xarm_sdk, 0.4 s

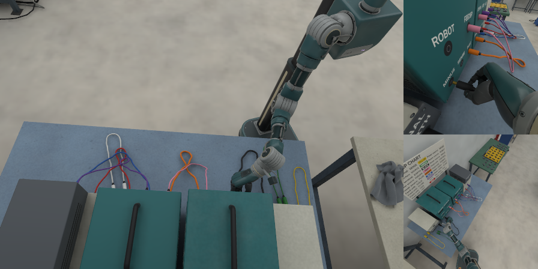R 482 -604 58, 49 -17 -85, -34 -94 -1, 6, tips 16 32 124, 15 62 125, 7 45 63, -10 43 56, -22 42 51. Base. Camera 689 -917 1108, -44 22 -87, 31 95 8
arm.set_servo_cartesian([481.9, -604.3, 58.1, -179.4, -31.3, -20.2])
arm.set_gripper_position(53)
arm.move_thumb(15.7, 32.3, 124.2)
arm.move_index(15.3, 61.9, 125.4)
arm.move_middle(6.7, 44.7, 63.2)
arm.move_ring(-10.0, 43.1, 55.7)
arm.move_little(-22.0, 42.2, 50.6)
base.move(0.0, 0.0, 0.0)

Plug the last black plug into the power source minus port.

arm.set_servo_cartesian([484.8, -604.8, 59.8, -179.4, -31.3, -20.3])
arm.set_gripper_position(0)
arm.move_thumb(19.1, 66.0, 107.7)
arm.move_index(22.6, 28.0, 108.7)
arm.move_middle(6.6, 44.7, 63.2)
arm.move_ring(-10.1, 43.3, 55.6)
arm.move_little(-21.6, 42.2, 50.5)
